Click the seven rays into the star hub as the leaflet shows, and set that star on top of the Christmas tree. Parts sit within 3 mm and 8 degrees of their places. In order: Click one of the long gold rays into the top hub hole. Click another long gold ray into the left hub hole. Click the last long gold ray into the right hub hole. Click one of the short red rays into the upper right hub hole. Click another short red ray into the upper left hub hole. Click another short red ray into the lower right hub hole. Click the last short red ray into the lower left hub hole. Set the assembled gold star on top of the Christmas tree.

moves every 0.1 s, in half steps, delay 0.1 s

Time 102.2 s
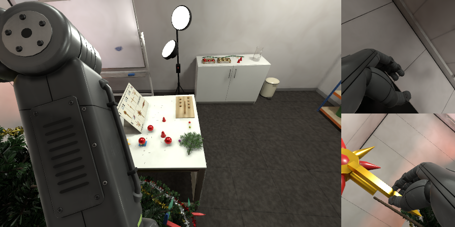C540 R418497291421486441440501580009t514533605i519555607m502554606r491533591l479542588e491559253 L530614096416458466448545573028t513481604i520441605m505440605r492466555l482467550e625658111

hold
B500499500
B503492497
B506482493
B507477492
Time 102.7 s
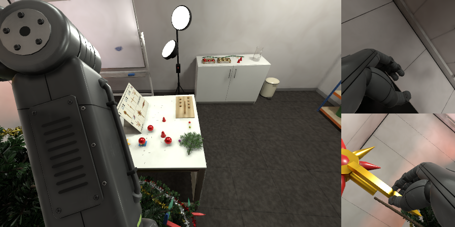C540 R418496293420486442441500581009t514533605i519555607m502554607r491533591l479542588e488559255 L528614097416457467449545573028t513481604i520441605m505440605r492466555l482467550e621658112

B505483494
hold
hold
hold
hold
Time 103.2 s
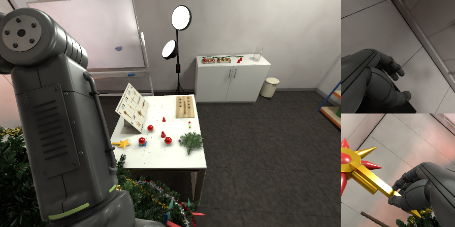C540 R413497298420486442442500581008t514533605i519555607m502553606r491533591l479542588e485559258 L521614101415457468449545574028t513481604i520441605m505440605r492466555l482467550e616658114

hold
hold
hold
hold
hold
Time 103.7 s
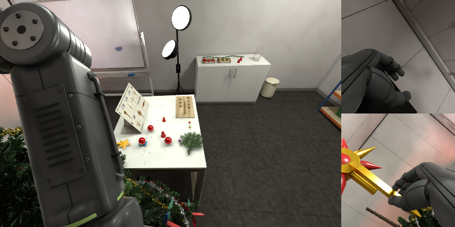C540 R411498299419486443442501581008t514533605i519556607m502553606r491533591l479542588e484559259 L519614102415458468450545574028t513481604i520441605m505440605r492466555l482467550e615658114

hold
hold
hold
hold
R492502497501504502500
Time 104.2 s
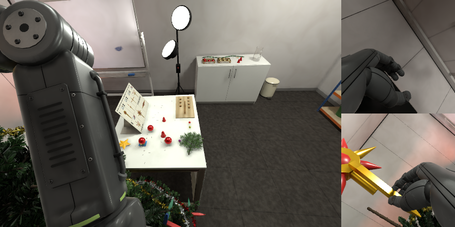C540 R412497298419486443442500581008t514533605i519555607m502553606r491533591l479542588e485559258 L521614101415458468450545574028t513481604i520441605m505440605r492466555l482467550e616658114

R487502490500510504500
R480502476500518506500
R472502464501526508500
R461502451503534512500
R452504444503540514500
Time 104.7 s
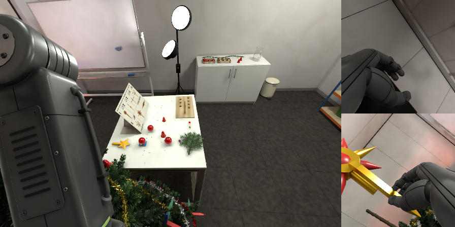C540 R407498294414483453452498588008t514533605i519555607m502553606r491533591l479542588e480563250 L521614101415458468450545574028t513481604i520441605m505440605r492466555l482467550e616658114

R444506441502542516500
R443508443502544514500
R446506446502540514500
R455504451502536514500
R465502462503528512500
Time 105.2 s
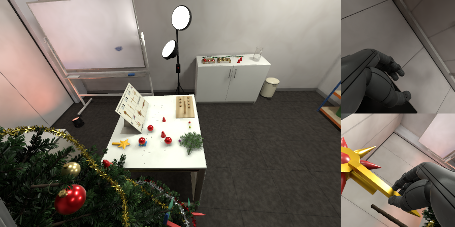C540 R396499284406475478479493597008t514533605i519555607m502553606r491533591l479542588e472573239 L520614101415458468450545574028t513481604i520441605m505440605r492466555l482467550e616658114

R475502471502522510500
R484500483
hold
hold
hold
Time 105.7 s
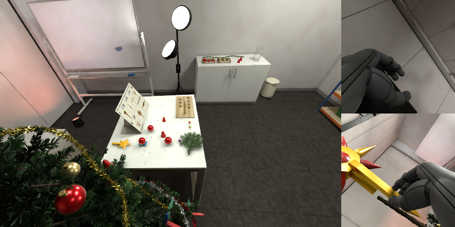C540 R392499280405472487489492599008t514533605i519555607m502554606r491533591l479542588e469577239 L521614101415458468450545574028t513481604i520441605m505440605r492466555l482467550e616658114

hold
hold
R497500499503502492500
R490500496506504487500
R490504496506506487500
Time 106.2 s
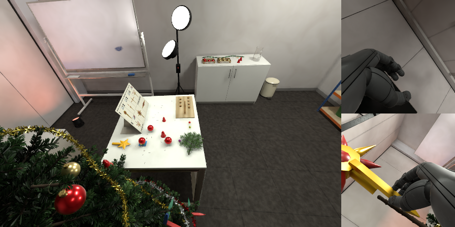C540 R391499280404474487489491599008t514533605i519555607m502554607r491533591l479542588e469576239 L521614101415458468450545574028t513481604i520441605m505440605r492466555l482467550e616658114

R495508498504506490500
R502512499
R504514499501504497500
R504518499501508497500
R503524497501514497500
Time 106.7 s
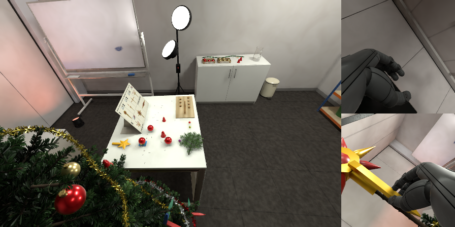C540 R390503279402480491493489599008t514533605i519555607m502554606r491533591l479542588e469578239 L521614101415458468450545574028t513481604i520441605m505440605r492466555l482467550e616658114

R504528494500522496500
R503532492500526496500
R501534491500532496500
R499536492500532496500
R500532494499528498500
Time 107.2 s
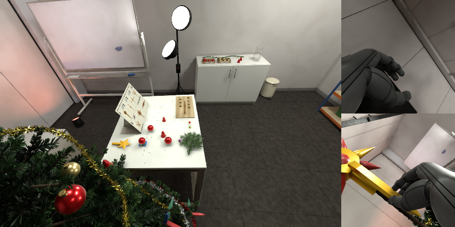C540 R389509278402483507509489599008t514533605i519555607m502554606r491533591l479542588e465584235 L521614101415458468450545574028t513481604i520441605m505440605r492466555l482467550e616658114

R499526496499520498500
R499516498500512500500
hold
R503502503
hold
